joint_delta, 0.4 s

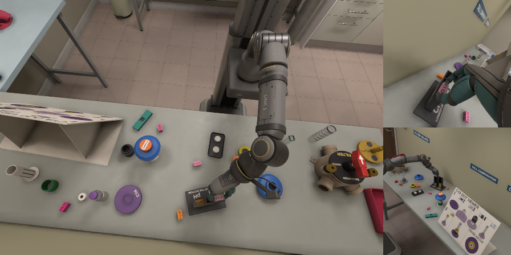R joints 16 47 14 53 -46 56 90, 678 -159 132, 31 9 -95, 28 -96 0, 15, tips 13 20 105, 13 58 106, 5 38 53. Torso joints 499. Base. Camera 710 -254 680, -42 -1 -91, -9 100 3

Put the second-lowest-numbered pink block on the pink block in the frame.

R500500500501500500500506t500494500i500506500m500500501 B500500500
